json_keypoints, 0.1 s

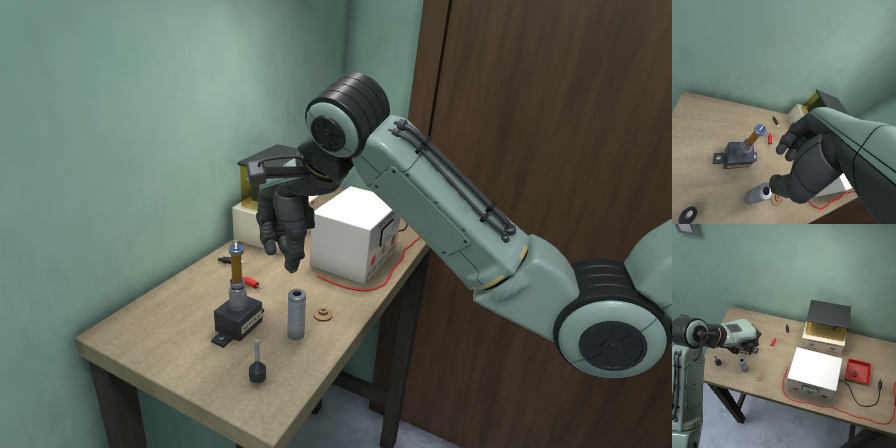R 710 76 140, 0 0 -100, 85 -52 0, 34, tips 19 30 148, 31 82 150, 8 82 150, -13 48 80. Camera 359 542 484, 44 -77 -45, -85 -52 6
{"arm": {"points": [709.1, 76.5, 260.4, 686.7, 90.2, 140.3, 732.4, 62.4, 140.5], "thumb": [19.1, 29.6, 148.5], "index": [30.6, 82.2, 150.0], "middle": [7.9, 82.3, 149.8], "ring": [-13.4, 48.2, 79.6]}}

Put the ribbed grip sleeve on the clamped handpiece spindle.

{"arm": {"points": [689.5, 78.6, 234.4, 666.6, 92.0, 114.4, 712.5, 64.1, 114.5], "thumb": [19.3, 29.3, 148.5], "index": [30.6, 82.0, 150.0], "middle": [7.9, 82.3, 149.7], "ring": [-13.5, 48.2, 79.4]}}
